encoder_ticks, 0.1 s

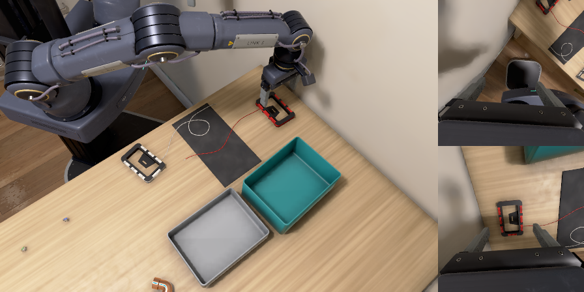R joints -21 72 13 47 -32 74 75, 597 59 81, 0 0 -100, -60 -80 0, 95. L joints -23 -3 -5 117 -20 73 25, 318 197 255, 0 0 -100, 0 -100 0, 110. Torso joints 503. Camera 636 -587 867, -16 47 -87, 95 32 0
1808,2870,2196,2578,1687,2889,2902,95,1785,2018,1989,3378,1818,2881,2334,110,503

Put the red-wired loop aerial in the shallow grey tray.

1815,2894,2189,2585,1684,2857,2904,95,1785,2018,1989,3378,1818,2881,2333,110,503
